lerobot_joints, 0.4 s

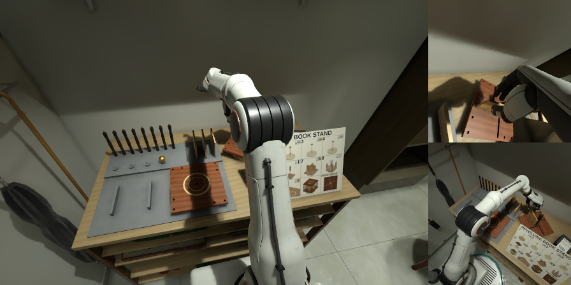R joints 0 31 77 -59 67 48, 761 -113 1016, -8 -10 -99, 63 -77 3, 22, tips 21 45 176, 34 88 178, 9 88 178, -14 57 94, -30 55 85. Torso joints 495. Base. Camera 24 140 1568, 72 -14 -67, -19 -98 0
{"j1.pos": -0.3, "j2.pos": 31.5, "j3.pos": 76.7, "j4.pos": -59.1, "j5.pos": 67.3, "j6.pos": 48.3, "grip.pos": 16, "thumb_x.pos": 21.3, "thumb_y.pos": 44.6, "thumb_z.pos": 176.5, "index_x.pos": 33.8, "index_y.pos": 87.6, "index_z.pos": 177.7, "middle_x.pos": 8.8, "middle_y.pos": 87.8, "middle_z.pos": 178.2, "ring_x.pos": -13.7, "ring_y.pos": 56.9, "ring_z.pos": 93.9, "little_x.pos": -30.4, "little_y.pos": 55.3, "little_z.pos": 84.5, "t1.pos": 494.7, "forward.pos": 0.0, "left.pos": 0.0, "turn_left.pos": 0.0}

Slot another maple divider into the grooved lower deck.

{"j1.pos": -6.9, "j2.pos": 35.8, "j3.pos": 70.6, "j4.pos": -65.4, "j5.pos": 87.3, "j6.pos": 64.5, "grip.pos": 16, "thumb_x.pos": 20.8, "thumb_y.pos": 44.3, "thumb_z.pos": 176.5, "index_x.pos": 33.8, "index_y.pos": 87.7, "index_z.pos": 177.7, "middle_x.pos": 8.8, "middle_y.pos": 87.8, "middle_z.pos": 178.1, "ring_x.pos": -13.7, "ring_y.pos": 56.8, "ring_z.pos": 93.9, "little_x.pos": -30.1, "little_y.pos": 55.4, "little_z.pos": 84.6, "t1.pos": 494.7, "forward.pos": -0.2, "left.pos": 0.0, "turn_left.pos": 0.0}
